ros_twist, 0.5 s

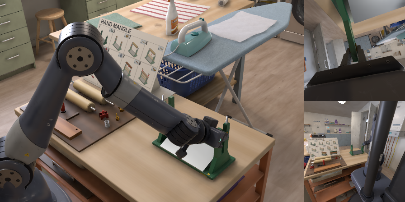R 595 -266 147, 83 0 -56, 0 100 1, 21. Base. Camera -169 -763 860, 58 60 -55, 70 -71 -4

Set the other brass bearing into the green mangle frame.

twist: {linear: {x: 0.000, y: 0.001, z: -0.105}, angular: {x: 0.00, y: 0.00, z: 0.00}}
gripper: {position: 0.000}
cmd_vel: {linear: {x: 0.000, y: 0.000}, angular: {z: 0.000}}
